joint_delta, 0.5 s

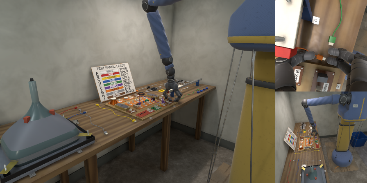R joints 1 88 -111 101 8 -13 -19, -156 -723 725, -20 -1 -98, -31 95 6, 35, tips 0 -29 157, 15 28 160, -15 28 160. Torso joints 922. Base. Camera 960 195 1232, -59 -75 -29, -78 62 0

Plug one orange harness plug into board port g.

R500503501503499501499501t500500502i500500500m500500500 B500500500
